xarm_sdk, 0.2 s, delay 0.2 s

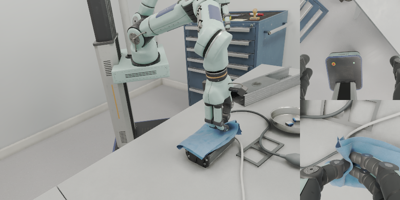R 305 -836 841, 13 13 -98, -69 -71 -18, 0, tips 0 -10 177, 15 8 178, -15 8 178. L 522 -105 1027, 0 0 -100, 0 -100 0, 152, tips 0 92 177, 15 -91 178, -15 -91 178. Camera 109 -1501 1273, -4 90 -43, 99 -2 -13
right.set_servo_cartesian([304.7, -836.4, 841.0, -169.7, -0.2, -44.2])
right.set_gripper_position(0)
right.move_thumb(0.0, -10.4, 176.8)
right.move_index(15.2, 7.5, 177.8)
right.move_middle(-15.2, 7.8, 178.2)
left.set_servo_cartesian([521.6, -104.9, 1027.3, -180.0, 0.0, 0.0])
left.set_gripper_position(850)
left.move_thumb(0.0, 92.1, 176.6)
left.move_index(15.2, -90.6, 178.0)
left.move_middle(-15.2, -90.6, 178.0)

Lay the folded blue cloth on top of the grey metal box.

right.set_servo_cartesian([305.1, -835.1, 835.6, -168.6, 0.0, -43.7])
right.set_gripper_position(29)
right.move_thumb(0.0, -19.4, 175.8)
right.move_index(15.2, 18.6, 177.8)
right.move_middle(-15.2, 18.8, 178.2)
left.set_servo_cartesian([521.8, -104.9, 1027.2, -180.0, 0.0, 0.0])
